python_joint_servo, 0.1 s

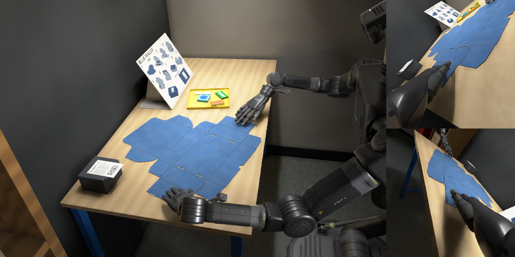R joints 15 52 -5 103 83 -65 -40, 461 -311 781, 11 13 -99, 62 76 17, 29, tips 56 104 74, 27 140 101, 5 155 100, -17 145 97, -40 123 85. L joints 50 15 13 63 45 -89 -64, 623 291 782, 10 -14 -98, -62 77 -17, 28, tips 55 -104 74, 26 -140 101, 4 -154 102, -18 -145 97, -40 -123 85. Torso joints 224. Base. Camera 328 971 1649, 27 -78 -57, -96 -27 -9
right.servo_j([0.264, 0.910, -0.090, 1.801, 1.445, -1.139, -0.700])
right.gripper.move(0.029)
right.move_thumb(0.056, 0.104, 0.074)
right.move_index(0.027, 0.140, 0.101)
right.move_middle(0.005, 0.155, 0.100)
right.move_ring(-0.017, 0.145, 0.097)
right.move_little(-0.040, 0.123, 0.085)
left.servo_j([0.866, 0.256, 0.234, 1.091, 0.786, -1.556, -1.112])
left.gripper.move(0.028)
left.move_thumb(0.055, -0.104, 0.074)
left.move_index(0.026, -0.140, 0.101)
left.move_middle(0.004, -0.154, 0.102)
left.move_ring(-0.018, -0.145, 0.097)
left.move_little(-0.040, -0.123, 0.085)
torso.move(0.224)
base.move(0.000, 0.000, 0.000)

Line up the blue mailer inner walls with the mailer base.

right.servo_j([0.251, 0.894, -0.099, 1.781, 1.436, -1.119, -0.727])
right.move_thumb(0.056, 0.103, 0.074)
right.move_index(0.026, 0.143, 0.098)
right.move_middle(0.005, 0.156, 0.100)
left.servo_j([0.854, 0.253, 0.235, 1.067, 0.788, -1.527, -1.137])
left.move_index(0.026, -0.143, 0.098)
left.move_middle(0.005, -0.154, 0.102)
